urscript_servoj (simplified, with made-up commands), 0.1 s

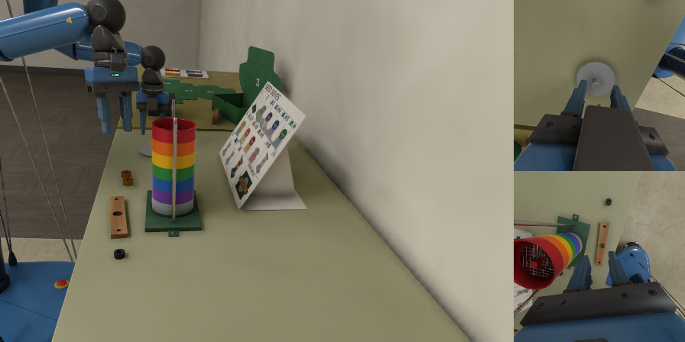R joints -20 12 96 -8 -103 -127, 509 -88 227, 14 -9 -99, -57 -82 0, 34. L joints 19 -11 97 0 -86 -78, 349 308 84, 0 0 -100, -86 -51 0, 46. Torso joints 825. Base. Camera 1046 -815 513, -27 88 -38, 94 33 9
right: servoj([-0.3567, 0.2090, 1.6828, -0.1392, -1.7903, -2.2213])
right: rq_move(163)
left: servoj([0.3346, -0.1837, 1.6853, 0.0042, -1.5023, -1.3676])
left: rq_move(129)
set_torso([0.825])
set_base([0.000, 0.000, 0.0000])

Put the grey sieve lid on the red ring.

right: servoj([-0.2973, 0.1451, 1.6615, -0.0961, -1.7496, -2.1589])
left: servoj([0.3853, -0.1743, 1.6452, -0.0044, -1.4687, -1.4179])
set_base([0.000, 0.000, 0.0001])
